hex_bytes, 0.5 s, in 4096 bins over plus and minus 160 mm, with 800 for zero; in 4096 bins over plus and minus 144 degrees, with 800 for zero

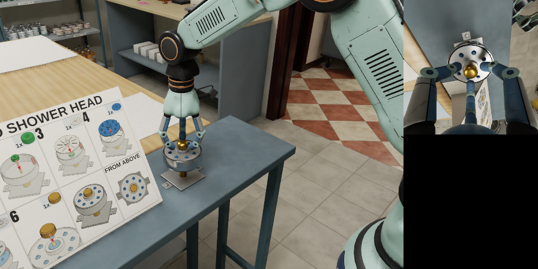R -45 473 728, -1 100 0, 2 0 -100, 40, tips 0 -28 147, 25 14 146, -24 14 147. Base. Camera 590, 1 53 85, 100 -1 0

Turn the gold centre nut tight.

800800800800805629D6B8008898037A37D18018677C77FE800800800
